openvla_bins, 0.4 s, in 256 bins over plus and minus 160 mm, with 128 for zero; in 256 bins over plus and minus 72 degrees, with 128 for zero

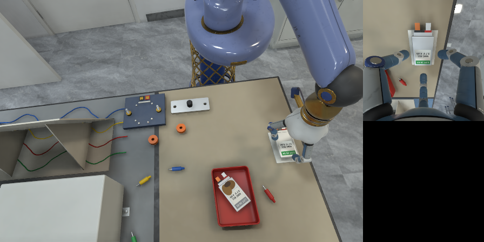R 308 60 577, 12 48 87, 89 34 -31, 67, tips 0 -41 144, 36 20 144, -36 21 144. Base. Camera 620, -12 -48 -87

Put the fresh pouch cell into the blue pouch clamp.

131 141 148 128 128 128 120 128 128 128 128 128 128 128 128 128 128 128 128
